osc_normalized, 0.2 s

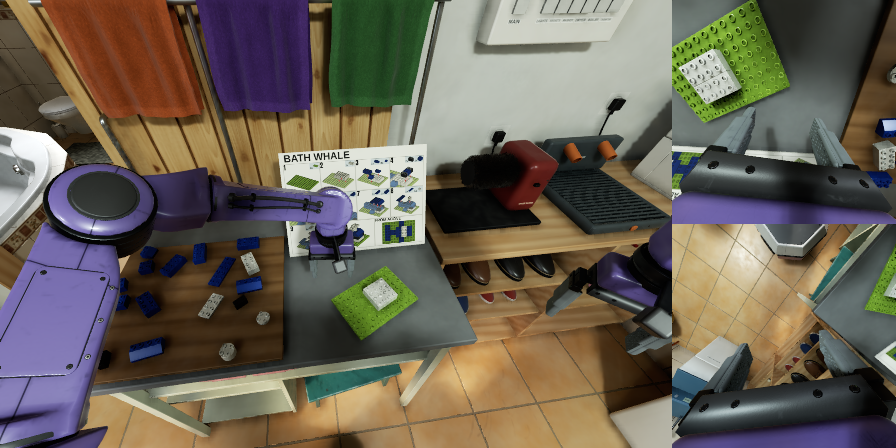R 351 -376 237, 0 0 -100, 50 86 0, 94. L 529 45 84, 0 -1 -100, -9 100 -1, 76. Base. Camera 132 6 639, 71 5 -70, 7 -100 0

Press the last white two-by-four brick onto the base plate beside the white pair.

[0.000, 0.000, 0.000, 0.000, 0.000, 0.000, -1.00, 0.041, 0.209, 0.018, 0.010, 0.004, -0.232, -0.63, 0.000, 0.000, 0.000]
